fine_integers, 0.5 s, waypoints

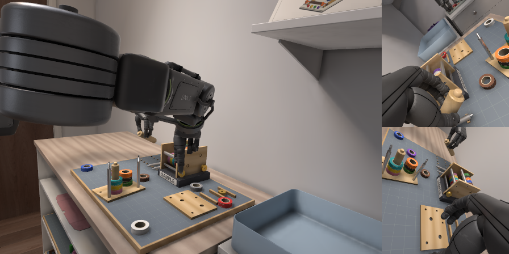R 409 -323 191, 0 0 -100, 62 78 0, 53, tips 12 6 105, 20 72 105, 6 72 105, -8 34 55, -18 33 50. L 562 81 162, 0 -11 -99, -11 99 -11, 18, tips 14 -24 105, 20 -55 105, 5 -55 106, -8 -35 48, -18 -35 43. Base. Camera 19 -768 401, 67 71 -20, 73 -68 6
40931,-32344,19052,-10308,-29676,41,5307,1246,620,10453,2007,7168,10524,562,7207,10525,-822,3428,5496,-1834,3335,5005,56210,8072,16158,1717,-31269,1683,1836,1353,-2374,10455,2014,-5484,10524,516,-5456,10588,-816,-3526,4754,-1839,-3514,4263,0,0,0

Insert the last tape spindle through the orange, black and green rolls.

40936,-32289,19072,-10309,-29677,39,5333,1257,556,10451,2004,7185,10524,559,7223,10527,-826,3448,5500,-1816,3339,4883,51181,3974,18191,3695,-26839,2778,405,1360,-3159,10264,1912,-5169,10423,450,-4937,10364,-819,-3581,4701,-1791,-3446,4319,18,38,2
